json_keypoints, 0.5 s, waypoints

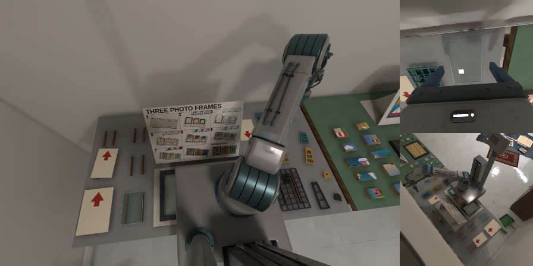R 510 -416 49, 0 -1 -100, 0 -100 1, 110. Base. Head -6 62. Camera -12 143 796, 47 -5 -88, -10 -99 0
{"arm": {"points": [510.5, -415.4, 169.5, 510.0, -351.4, 49.0, 510.4, -481.4, 50.0]}, "base": [0.0, 0.0, 0.000], "head": [-0.103, 1.083]}

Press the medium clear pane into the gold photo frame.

{"arm": {"points": [509.3, -412.6, 119.9, 508.7, -348.5, -0.6, 509.1, -478.5, 0.4]}, "base": [-0.1, 0.0, 0.000]}
